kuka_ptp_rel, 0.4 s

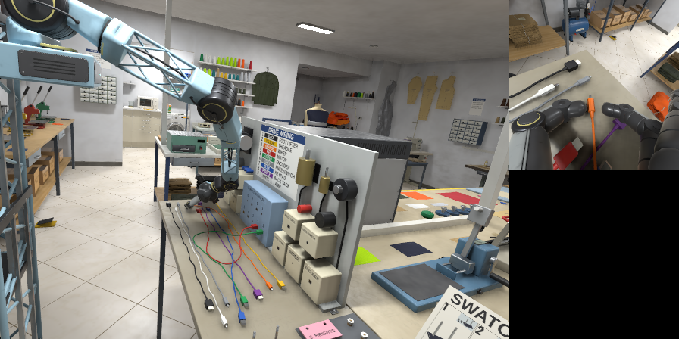R joints 11 108 44 67 -14 44 -47, 563 373 25, -46 63 -63, 69 70 19, 24, tips 0 -25 158, 30 125 157, 0 22 160, -30 125 157. Torso joints 950. Base. Camera 230 -982 565, 43 87 -24, 90 -41 11

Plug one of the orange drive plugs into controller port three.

PTP_REL {A1 -0.75, A2 1.33, A3 0.12, A4 -2.39, A5 -0.11, A6 1.32, A7 -0.93}
SET_thumb({thumb_x 0.0, thumb_y 1.1, thumb_z -0.1})
